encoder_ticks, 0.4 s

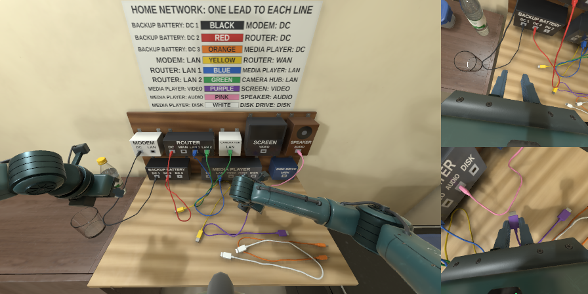R joints 56 24 -78 100 30 -101 106, 486 -124 75, 40 -31 -86, -61 -79 0, 19. L joints 110 82 -115 133 64 -67 57, 416 318 218, 49 0 -87, 2 -100 0, 30. Torso joints 492. Base. Head 0 34. Camera 118 0 588, 83 0 -56, 0 -100 0
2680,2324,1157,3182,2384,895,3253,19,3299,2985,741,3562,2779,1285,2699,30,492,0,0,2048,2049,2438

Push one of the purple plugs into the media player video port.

2708,2312,1125,3189,2386,987,3117,0,3299,2985,741,3562,2779,1285,2699,30,492,0,0,2048,2049,2437
